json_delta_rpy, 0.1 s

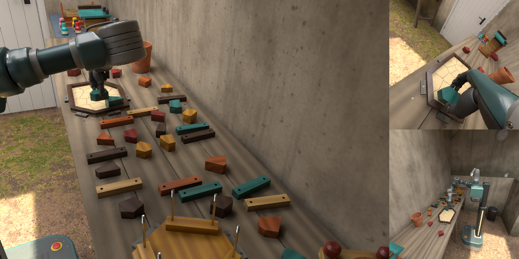R 399 152 96, 0 0 -100, -11 99 0, 34, tips 16 20 124, 23 69 125, 7 68 125, -10 43 56, -22 41 51. Base. Camera 165 -985 625, 43 73 -52, 88 -48 5

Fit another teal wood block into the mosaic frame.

{"arm": {"position": {"x": -1.0, "y": 3.1, "z": -2.7}, "rotation": {"roll": -0.2, "pitch": -0.2, "yaw": 0.3}, "grip": 0.20}}
